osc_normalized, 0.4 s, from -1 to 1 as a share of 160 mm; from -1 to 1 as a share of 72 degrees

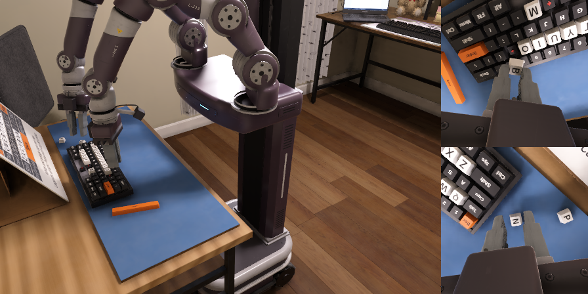R 474 -190 818, 16 21 -96, 76 -65 -1, 25. L 437 64 838, 1 7 -100, -57 -82 -6, 15. Base. Camera 623 906 1399, -45 -71 -54, -84 54 -1

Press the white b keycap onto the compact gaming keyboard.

[-0.001, -0.003, -0.027, -0.003, -0.001, 0.002, 0.47, 0.242, -0.326, -0.006, 0.031, 0.046, -0.543, 0.73, 0.000, 0.000, 0.000]
